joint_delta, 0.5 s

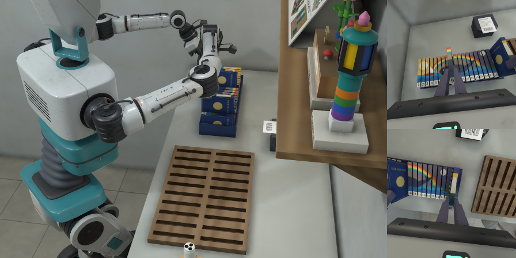R joints 98 12 -94 62 98 -92 98, 563 -73 179, 0 0 -100, -74 -67 0, 14. L joints 88 20 -84 56 93 -59 -13, 702 59 182, 39 -42 -82, -74 -67 -1, 14. Torso joints 325. Base. Camera -420 -1214 1191, 49 62 -62, 78 -63 -1

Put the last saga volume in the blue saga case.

R485502496504489514502486 L484501499501492515498486
